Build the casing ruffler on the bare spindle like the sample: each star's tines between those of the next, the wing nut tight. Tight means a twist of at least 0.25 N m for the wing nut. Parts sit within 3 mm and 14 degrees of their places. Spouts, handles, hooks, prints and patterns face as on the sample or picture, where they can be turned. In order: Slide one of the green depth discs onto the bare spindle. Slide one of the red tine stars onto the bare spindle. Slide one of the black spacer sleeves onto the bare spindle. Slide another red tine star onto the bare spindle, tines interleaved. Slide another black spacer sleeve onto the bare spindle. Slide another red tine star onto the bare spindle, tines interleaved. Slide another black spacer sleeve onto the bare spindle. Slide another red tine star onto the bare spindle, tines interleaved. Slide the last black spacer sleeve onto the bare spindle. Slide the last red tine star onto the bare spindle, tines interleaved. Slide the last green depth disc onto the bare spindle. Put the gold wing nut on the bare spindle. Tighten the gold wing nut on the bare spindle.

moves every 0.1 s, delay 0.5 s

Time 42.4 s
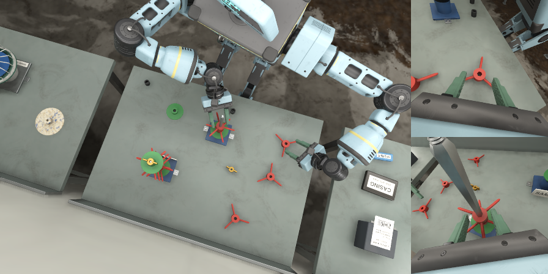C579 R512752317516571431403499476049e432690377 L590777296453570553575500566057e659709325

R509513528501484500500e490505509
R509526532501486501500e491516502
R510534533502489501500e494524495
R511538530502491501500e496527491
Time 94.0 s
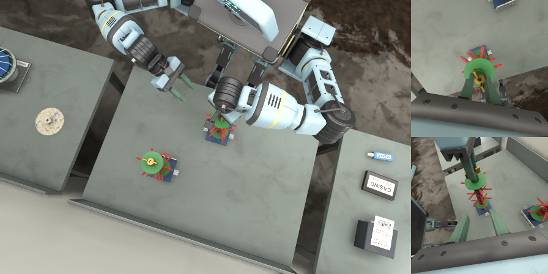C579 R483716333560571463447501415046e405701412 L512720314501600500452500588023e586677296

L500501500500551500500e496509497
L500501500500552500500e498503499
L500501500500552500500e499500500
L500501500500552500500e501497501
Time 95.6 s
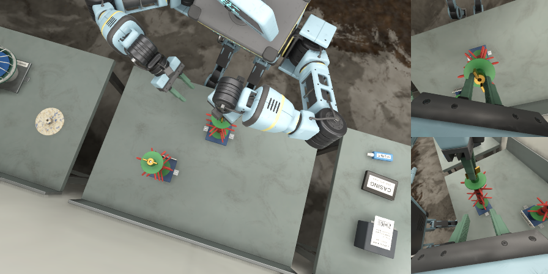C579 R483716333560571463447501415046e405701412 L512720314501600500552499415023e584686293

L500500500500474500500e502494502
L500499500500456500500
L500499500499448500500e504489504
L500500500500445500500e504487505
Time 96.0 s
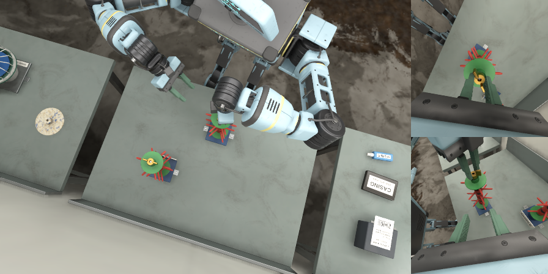C579 R483716333560571463447501415046e405701412 L512721314501600500496500400040e583686292

L500500500500445500500
L500499500500444500500e503486506
L499500500500444500500
L500500500499445500500e503487506
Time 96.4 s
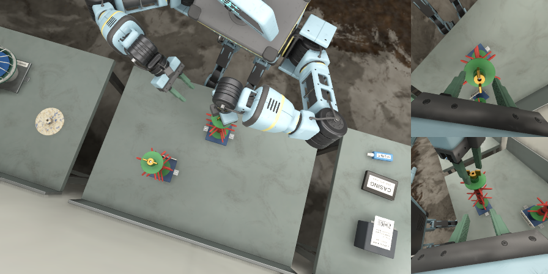C579 R483716333560571463447501415046e405701412 L512721314501600500558499419061e584683294

L500500500499445500500
L500499500500444500500e503486507
L500500500500444500500
L500500500500445500500e503485509
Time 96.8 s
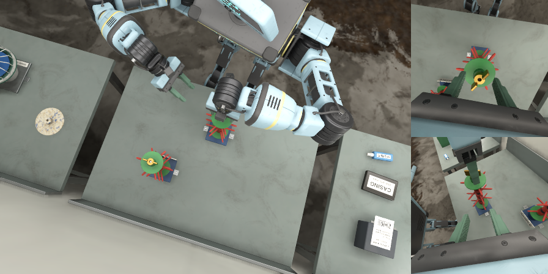C579 R483716333560571463447501415046e405701412 L512721314501600500598499479061e586677296

L500500500500446500500
L500499500500453500500e501498501
L500500500500462500460e499509494
L500501499500473500460
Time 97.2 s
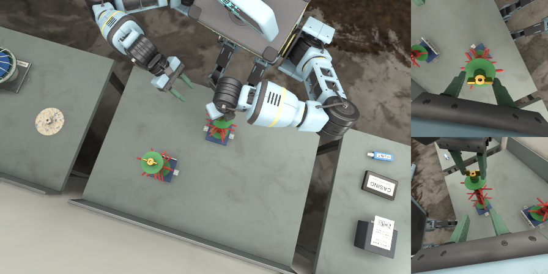C579 R483716333560571463447501415046e405701412 L512721314501600500581499558061e587672299

L500501500500485500460
L500500501500500500500
L500500500500513500460
L500500499500526500460
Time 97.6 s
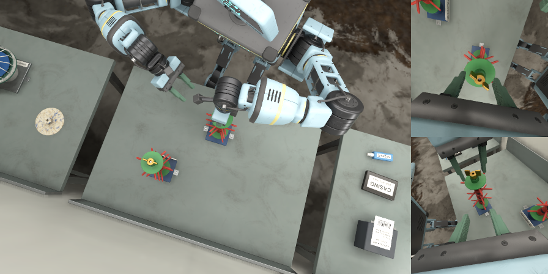C579 R483716333560571463447501415046e405701412 L512721314501600500520500598061e588670299

L500500500500538500470
L500500500500547500500
L500500500500552500500e498512494
L500500500500555500500
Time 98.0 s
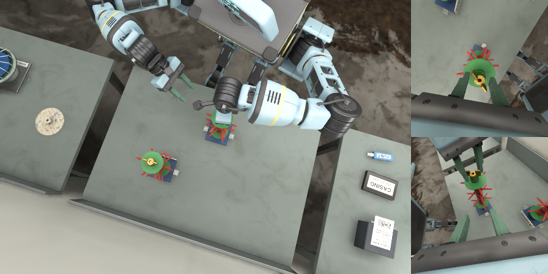C579 R483716333560571463447501415046e405701412 L512721314501600500521500598030e588671299

L500500500500556500500e497512495
L500500500500556500500
L500500500500555500500e496510496
L500500500500556500500
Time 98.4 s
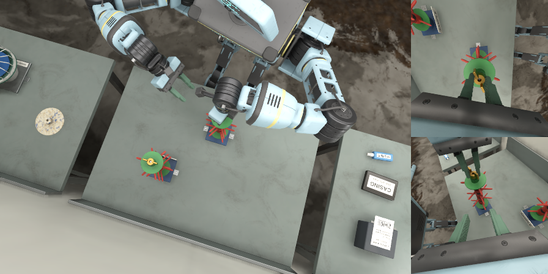C579 R483716333560571463447501415046e405701412 L512721314501600500576499564023e586677296

L500500500500556500500
L500500500500555500500e496512496
L500500500500555500500
L500500500500556500500e497510497
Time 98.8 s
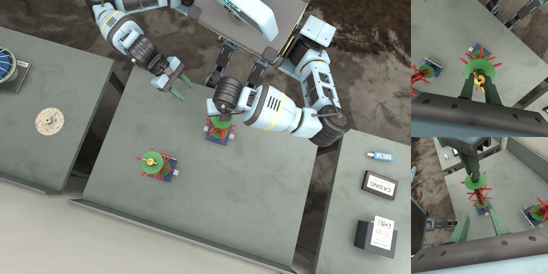C579 R483716333560571463447501415046e405701412 L512721314501600500599499487023e585682294

L500500500500554500500
L500500500500544500500e500497501
L500500500500531500500
L500500500500516500500
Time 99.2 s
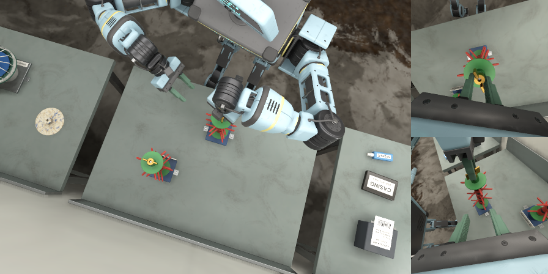C579 R483716333560571463447501415046e405701412 L512721314501600500548500412023e583688292

hold
L500500499500501500500
hold
hold
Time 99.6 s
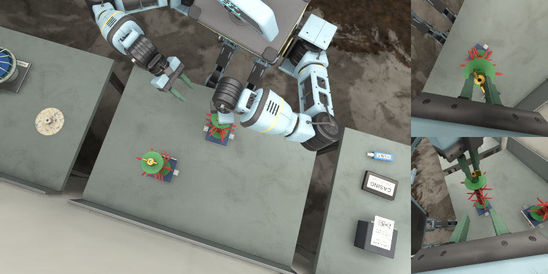C579 R483716333560571463447501415046e405701412 L512721314501600500495500400023e583688292

L500500500499484500538e502493502
L500500500499467500500
L500500500500456500500e504490503
L500500500500449500500
